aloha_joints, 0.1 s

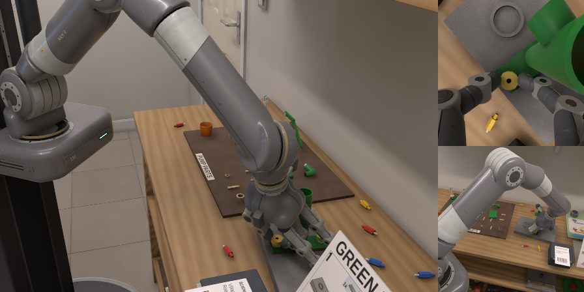R joints 10 43 -2 91 11 60 -32, 661 -27 62, 4 34 -94, 97 -23 -4, 20, tips 0 -25 175, 30 117 164, 0 18 177, -30 119 162. Torso joints 741. Camera 818 -793 675, -31 83 -46, 94 35 0
[0.183, 0.742, -0.028, 1.590, 0.195, 1.055, -0.564, 0.13, 0.000, -0.025, 0.175, 0.030, 0.117, 0.164, 0.000, 0.018, 0.177, -0.030, 0.119, 0.162, 0.741]

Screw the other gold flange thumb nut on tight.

[0.134, 0.680, -0.085, 1.714, 0.363, 0.881, -0.307, 0.03, 0.000, -0.016, 0.172, 0.030, 0.114, 0.166, 0.000, 0.006, 0.172, -0.030, 0.115, 0.165, 0.741]
